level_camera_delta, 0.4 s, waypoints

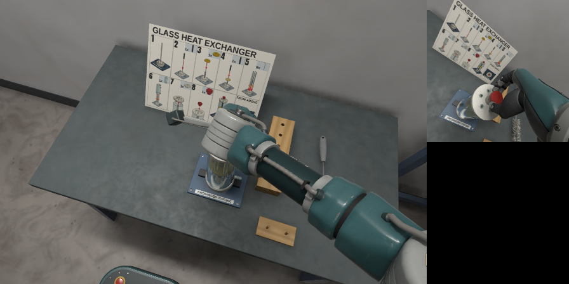R 56 602 326, -1 100 0, 29 0 96, 23, tips 16 27 124, 24 64 125, 7 67 126, -10 43 56, -22 42 51. Base. Camera 918, 4 89 46, 100 -4 0

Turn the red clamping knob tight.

R502500502500594499485t500519494i498491497m499488496r499501500l501499501 B500500500
